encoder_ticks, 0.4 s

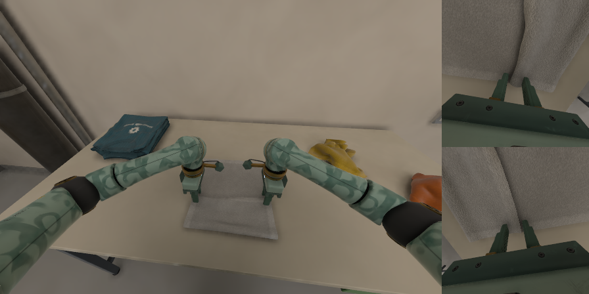R joints 69 26 -69 93 112 -124 14, 480 -117 851, -10 1 -99, 99 1 -10, 30. L joints 65 30 -66 100 112 -127 18, 460 136 850, -9 -1 -100, -100 -1 9, 30. Torso joints 295. Base. Head 7 40. Camera 168 10 1340, 76 9 -64, 12 -99 0
2830,2345,1264,3104,3318,639,2202,30,2787,2391,1298,3183,3322,604,2251,30,295,0,0,2048,2128,2503

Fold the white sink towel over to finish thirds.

2830,2332,1292,3082,3254,652,2165,30,2782,2370,1338,3153,3260,600,2213,30,295,0,0,2048,2129,2503
